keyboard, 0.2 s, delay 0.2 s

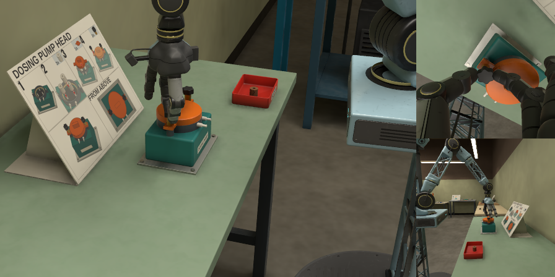R -69 708 1418, 0 100 0, -29 0 96, 23, tips 0 -24 175, 30 101 174, 0 22 177, -30 101 174. Camera 856, 1 48 88, 100 -3 0

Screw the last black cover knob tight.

> z3 thumb 0 -1 0
